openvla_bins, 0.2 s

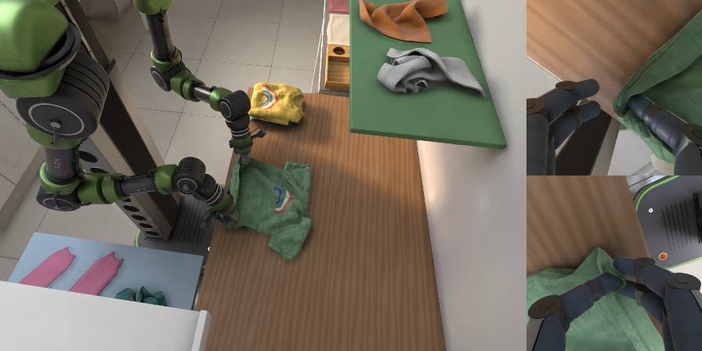R -117 133 980, 3 48 88, -90 -36 23, 0, tips 0 -3 141, 12 8 145, -12 7 145. L -80 -74 1126, -8 33 94, 34 90 -28, 27, tips 0 22 145, 12 -22 146, -12 -20 146. Base. Camera 1766, 0 -51 -86

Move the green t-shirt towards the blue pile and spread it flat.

128 128 128 128 128 128 0 128 128 128 128 128 128 128 128 128 129 130 127 125 128 127 39 128 126 128 128 130 128 128 130 128 128 128 128
